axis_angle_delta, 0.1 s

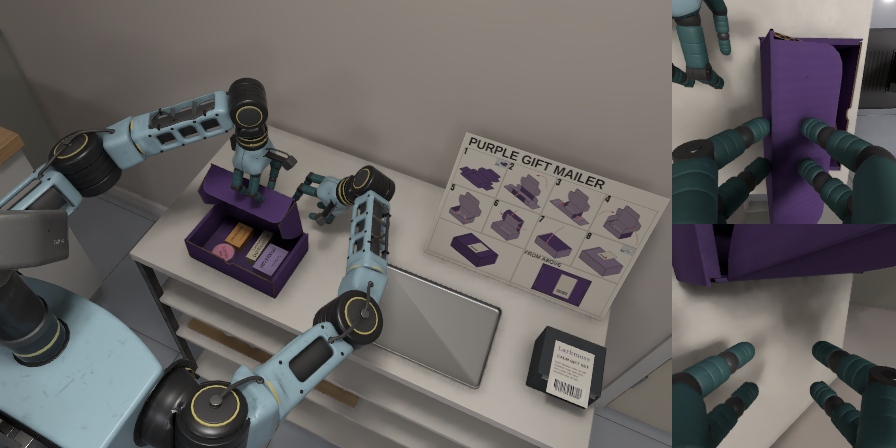R 641 -79 96, 10 71 -70, 2 70 71, 43, tips 19 -30 131, 19 30 131, -19 30 131, -19 -29 131. L 538 -14 212, 0 0 -100, -100 2 0, 22, tips 19 20 131, 19 -18 131, -19 -18 131, -19 19 131. Base. Camera -44 -445 1029, 56 24 -80, 44 -90 3

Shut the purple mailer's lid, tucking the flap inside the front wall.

right position: -0.2 0.2 -0.3; rotation: 0.51 0.63 -0.58 0.1; gripper: 4.4; thumb: 0.0 0.0 0.0; index: 0.0 0.0 0.0; middle: 0.0 0.0 0.0; ring: 0.0 0.0 0.0
left position: 0.1 0.0 -0.1; rotation: -0.64 -0.76 0.10 0.2; gripper: 2.0; thumb: -0.1 0.0 0.0; index: 0.0 0.2 0.0; middle: 0.0 0.1 0.0; ring: 0.0 0.0 0.1
base: 0.0 0.0 0.0
